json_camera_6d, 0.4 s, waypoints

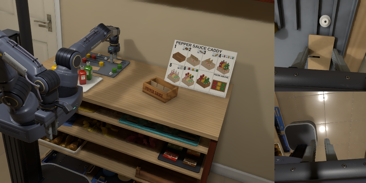R -321 159 1111, -7 86 50, -39 44 -81, 20. L -181 -242 2255, -7 86 50, 38 -44 81, 53. Base. Camera 962, 7 -86 -50
{"right": {"position": [-0.321, 0.159, 1.111], "rotation": [0.919, 0.251, -0.303, -0.387, 0.440, -0.810], "gripper": 0.020}, "left": {"position": [-0.181, -0.242, 2.255], "rotation": [-0.924, -0.243, 0.297, 0.378, -0.444, 0.812], "gripper": 0.053}, "base": [0.000, 0.000, 0.000]}

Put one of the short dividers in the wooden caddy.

{"right": {"position": [-0.317, 0.157, 1.117], "rotation": [0.921, 0.250, -0.299, -0.384, 0.451, -0.806], "gripper": 0.020}, "left": {"position": [-0.181, -0.248, 2.251], "rotation": [-0.924, -0.241, 0.298, 0.378, -0.447, 0.811], "gripper": 0.043}, "base": [0.000, 0.000, 0.000]}
